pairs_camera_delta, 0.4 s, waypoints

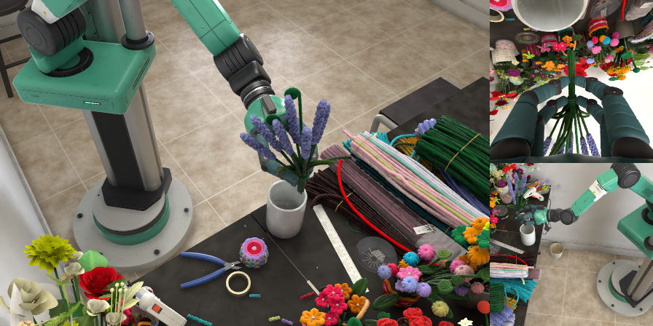R 92 17 732, 41 85 -33, 91 -40 11, 5, tips 18 -10 146, 18 11 146, -18 14 146, -18 -13 146. Camera 765, 0 -65 -76

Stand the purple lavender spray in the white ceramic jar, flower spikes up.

position x=+2 y=-7 z=+18 rotation rx=-12.7 ry=-9.0 rz=-2.3 grip=-5 thumb thumb_x=+0 thumb_y=+11 thumb_z=-5 index index_x=+0 index_y=-14 index_z=-6 middle middle_x=+0 middle_y=-14 middle_z=-6 ring ring_x=+0 ring_y=+14 ring_z=-6
